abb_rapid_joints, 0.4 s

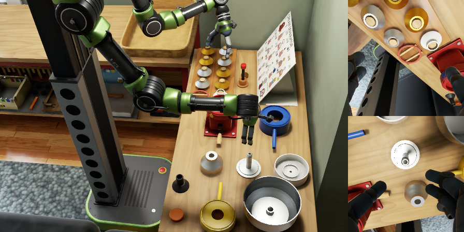R joints 2 22 71 39 -86 97, 634 -167 961, 2 -1 -100, -17 -98 1, 56, tips 0 -37 145, 12 36 147, -12 36 147. L joints 32 8 91 44 -101 118, 467 350 977, -22 -22 -95, 71 -71 0, 115, tips 0 67 145, 12 -66 147, -12 -66 147. Torso joints 802. Base. Camera 614 -1252 2190, -17 68 -72, 98 16 -9
T_ROB_R: MoveAbsJ [1.6,22.2,70.8,39.1,-85.5,97.1], vmax, fine, tool0;
T_ROB_R: g_MoveTo 55.7;
T_ROB_R: Set_thumb [0.0,-37.1,145.2];
T_ROB_R: Set_index [11.5,35.7,146.7];
T_ROB_R: Set_middle [-11.5,35.7,146.7];
T_ROB_L: MoveAbsJ [31.6,7.8,91.4,44.1,-100.8,117.6], vmax, fine, tool0;
T_ROB_L: g_MoveTo 115.2;
T_ROB_L: Set_thumb [0.0,66.7,145.3];
T_ROB_L: Set_index [11.5,-65.5,146.9];
T_ROB_L: Set_middle [-11.5,-65.5,146.9];
Set_torso [802.2];
Set_base [0.0,0.0,0.0];

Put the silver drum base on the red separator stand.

T_ROB_R: MoveAbsJ [1.6,22.4,69.8,39.1,-84.9,96.6], vmax, fine, tool0;
T_ROB_R: g_MoveTo 55.8;
T_ROB_R: Set_thumb [0.0,-37.6,145.3];
T_ROB_R: Set_index [11.5,36.0,146.7];
T_ROB_R: Set_middle [-11.5,36.0,146.7];
T_ROB_L: MoveAbsJ [31.6,7.9,90.6,44.0,-100.3,117.1], vmax, fine, tool0;
T_ROB_L: g_MoveTo 115.6;
T_ROB_L: Set_thumb [0.0,67.0,145.2];
T_ROB_L: Set_index [11.5,-65.9,146.8];
T_ROB_L: Set_middle [-11.5,-65.9,146.8];
Set_torso [758.1];
Set_base [0.0,0.1,0.0];
